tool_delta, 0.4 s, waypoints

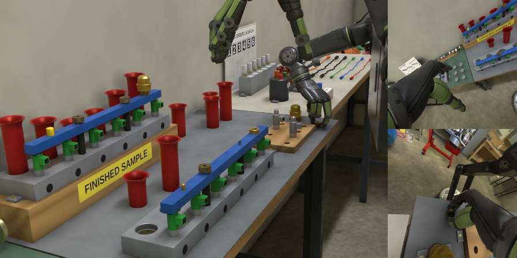R 373 502 1592, 0 100 0, 60 0 -80, 20, tips 15 29 125, 24 64 126, 6 64 126, -10 41 66, -22 39 59. L 90 123 718, 0 100 0, 97 0 -24, 96, tips 15 12 123, 21 -106 124, 4 -106 125, -13 -107 122, -28 -104 102. Base. Camera 519, -1 30 95, 100 4 0

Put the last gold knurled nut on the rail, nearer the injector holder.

R497500488499500500483t501514495i499495498m500494497r500500495l502501496 L500500500 B500500500
